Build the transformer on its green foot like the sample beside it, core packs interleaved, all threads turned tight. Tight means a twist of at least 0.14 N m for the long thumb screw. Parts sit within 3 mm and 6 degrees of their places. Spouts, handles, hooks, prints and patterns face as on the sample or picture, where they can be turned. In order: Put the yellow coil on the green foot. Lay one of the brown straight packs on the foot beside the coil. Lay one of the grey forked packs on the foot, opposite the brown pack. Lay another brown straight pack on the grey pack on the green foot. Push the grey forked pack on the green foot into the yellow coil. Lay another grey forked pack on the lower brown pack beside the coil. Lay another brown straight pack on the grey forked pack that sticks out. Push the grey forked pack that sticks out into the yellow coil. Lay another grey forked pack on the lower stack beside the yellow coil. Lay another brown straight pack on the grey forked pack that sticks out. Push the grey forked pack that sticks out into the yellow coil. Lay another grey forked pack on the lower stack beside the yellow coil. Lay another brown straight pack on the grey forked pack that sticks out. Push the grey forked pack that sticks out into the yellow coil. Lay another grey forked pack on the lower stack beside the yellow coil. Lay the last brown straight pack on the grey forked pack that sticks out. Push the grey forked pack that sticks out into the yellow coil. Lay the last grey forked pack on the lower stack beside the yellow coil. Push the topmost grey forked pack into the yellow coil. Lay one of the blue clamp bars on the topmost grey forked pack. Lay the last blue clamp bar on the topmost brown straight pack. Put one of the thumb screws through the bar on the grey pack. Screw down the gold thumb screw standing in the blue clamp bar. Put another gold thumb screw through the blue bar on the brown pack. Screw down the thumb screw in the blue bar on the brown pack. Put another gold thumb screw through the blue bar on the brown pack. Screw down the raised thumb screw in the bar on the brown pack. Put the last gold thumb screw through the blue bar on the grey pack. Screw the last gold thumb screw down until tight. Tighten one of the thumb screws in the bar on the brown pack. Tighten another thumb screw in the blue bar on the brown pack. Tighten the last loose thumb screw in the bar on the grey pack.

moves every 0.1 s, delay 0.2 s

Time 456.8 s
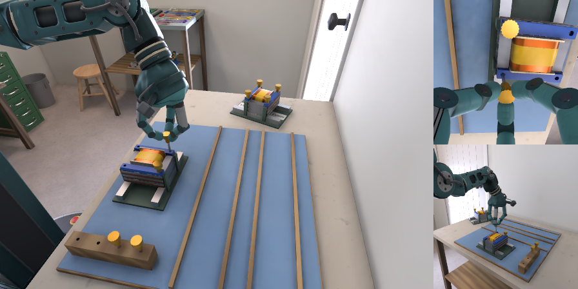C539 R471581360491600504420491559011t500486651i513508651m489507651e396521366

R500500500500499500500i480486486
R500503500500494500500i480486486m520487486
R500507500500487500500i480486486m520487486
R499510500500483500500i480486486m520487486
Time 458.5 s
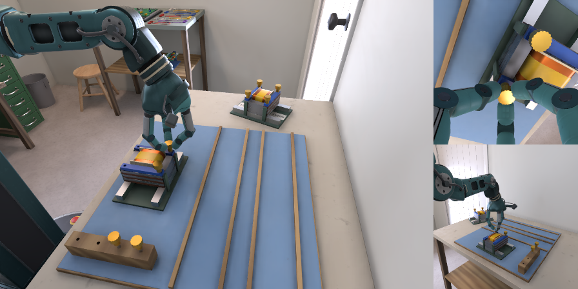C539 R471587361491600501404491525011t500486651i513508651m489507651e394522364

R499502497504544504500i480485486m520487487
R498502497503558503500i480485486m520487486
R498502498501563502500i481486486m520487486
R497502498500564501500t500516491i481486486m520487486
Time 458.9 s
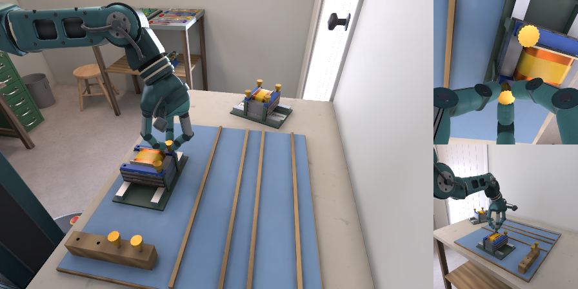C539 R471587360490599507415488552012t500486651i513508651m488507652e397520365

R497502499500564500500i481486486m520487486
R497502499499564501500i481486486m520487486
R497502500499564501500t500517491i480485486m521486486
R498502500500564501500i479485485m522486484
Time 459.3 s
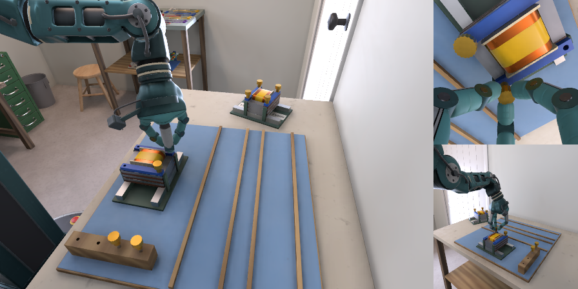C539 R471587360499599515486485598011t500486651i513508651m488507652e404515366

R498501500500564501500i479485485m522486485
R498501501501564501500i479485485m522486485
R498502501500564501500i479485485m521486485
R499501501501563501500i479485485m521486485
